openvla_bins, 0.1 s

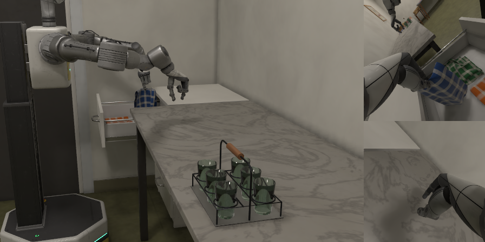R -18 -113 1910, 0 96 26, 85 -14 51, 17, tips 15 27 134, 16 74 136, 7 47 80, -11 43 71. L -230 -209 2519, 16 95 25, -25 -21 94, 0, tips 17 -42 135, 19 -58 136, 7 -49 68, -11 -46 60. Base. Camera 1319, 0 -96 -26

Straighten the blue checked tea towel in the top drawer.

128 128 128 128 128 128 43 128 128 128 128 128 128 128 128 128 128 128 128 128 128 128 128 128 128 1 128 128 128 128 128 128 128 128 128 128 128 128 128 128 128
